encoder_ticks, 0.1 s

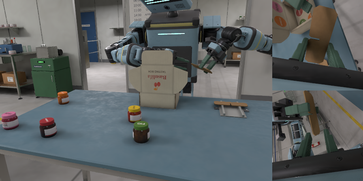R joints 91 15 -78 78 141 -61 17, 434 117 182, -47 84 -28, 9 -28 -96, 30. L joints 75 67 -50 124 93 -67 -78, 438 212 165, 26 -56 -79, -68 47 -56, 45. Torso joints 467. Base. Camera 1516 198 355, -91 -30 -28, -30 95 -3
3086,2221,1158,2939,3656,1352,2238,30,2905,2805,1475,3464,3104,1288,1157,45,467,0,0,2048

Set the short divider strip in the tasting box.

3105,2214,1148,2939,3639,1353,2246,30,2905,2807,1475,3465,3104,1289,1158,39,467,0,0,2048
